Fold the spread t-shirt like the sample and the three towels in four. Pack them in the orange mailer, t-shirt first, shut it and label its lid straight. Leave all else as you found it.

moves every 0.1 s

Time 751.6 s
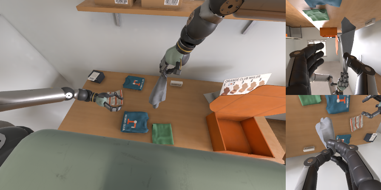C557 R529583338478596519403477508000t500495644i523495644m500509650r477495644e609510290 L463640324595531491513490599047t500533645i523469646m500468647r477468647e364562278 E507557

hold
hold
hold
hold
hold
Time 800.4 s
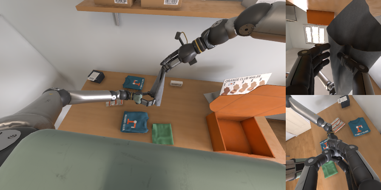C557 R530583349432573509538524589000t500498642i523495644m500510651r477495644e624517278 L520651338599505487513500599017t500518645i523484647m500484647r477484647e400595305 E507557

R500486498 L500497498499500490500t500502500i500498500m500498500r500498500
R500485499 L499498497499500490500i500499500m500499500r500499500
R500484499 L500497497499500489500t500502500i500498500m500498500r500498500
R499485499 L500497497499500489500
R500485499 L500497498498499489500t500502500i500498500m500498500r500498500
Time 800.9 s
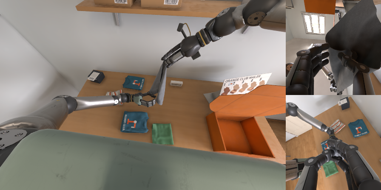C557 R530575349432573510539524589000t500498642i523495644m500510651r477495644e624514277 L520649337598485487513500599021t500520645i523482647m500482647r477482647e405604300 E507557

R500485498 L500497498498499489500t500501500i500499500m500499500
R499486498 L500498497499500490500t500502500i500498500m500498500r500498500
R499488499 L500498497499500491500i500499500m500499500
R500490499 L500498498499500493500t500502500i500498500m500498500
R500492499e496494501 L500498499500500495500r500499500
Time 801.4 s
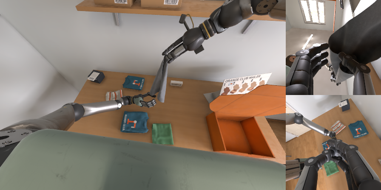C557 R530568349432573509538525589000t500498642i523495644m500510651r477495644e623512276 L520648336594468488513500599025t500522645i523480647m500480647r477480647e411613295 E507557

L500499499500500497500
hold
hold
hold
hold
